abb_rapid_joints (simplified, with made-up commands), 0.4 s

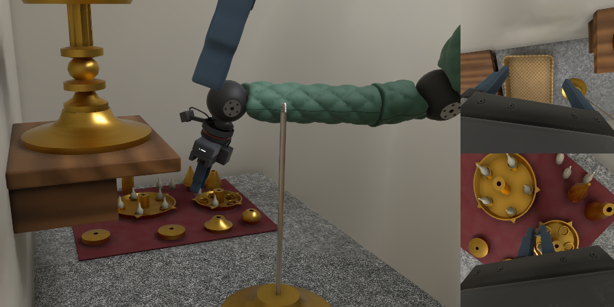R joints 5 31 -2 91 20 -78 35, 714 -558 814, 29 -18 -94, -53 -85 0, 14. L joints 51 33 -51 109 42 -102 40, 803 140 1155, 35 5 -93, -19 -97 -13, 110. Torso joints 916. Base. Camera 876 545 1205, -20 -94 -27, -98 21 0
T_ROB_R: MoveAbsJ [4.8,31.3,-2.3,91.2,19.7,-77.8,35.4], v10, fine, tool0;
T_ROB_R: g_MoveTo 14.1;
T_ROB_L: MoveAbsJ [50.6,33.3,-51.2,108.6,42.1,-102.2,40.4], v10, fine, tool0;
T_ROB_L: g_MoveTo 110.0;
Set_torso [916.0];
Set_base [0.0,0.0,0.0];

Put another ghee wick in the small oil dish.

T_ROB_R: MoveAbsJ [3.0,31.8,-1.3,91.3,20.5,-76.5,35.1], v60, fine, tool0;
T_ROB_R: g_MoveTo 12.3;
